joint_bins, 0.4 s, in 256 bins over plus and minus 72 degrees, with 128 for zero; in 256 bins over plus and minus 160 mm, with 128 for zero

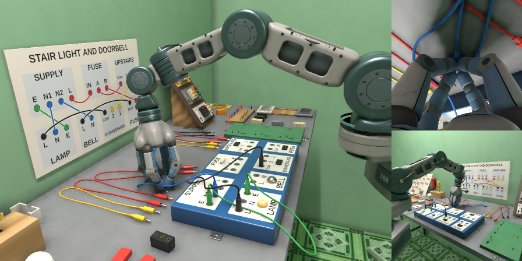R joints 7 30 61 58 -28 72 -166, 630 -229 24, -9 25 -96, -90 40 19, 8, tips 0 -13 158, 15 0 159, 0 13 157, -12 0 158. Torso joints 572. Base. Camera 651 449 396, -16 -93 -33, -98 18 -5

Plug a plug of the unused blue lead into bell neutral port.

128 128 128 127 128 128 128 0 128 128 127 124 128 128 128 124 128 132 128 128 128 128 128 128
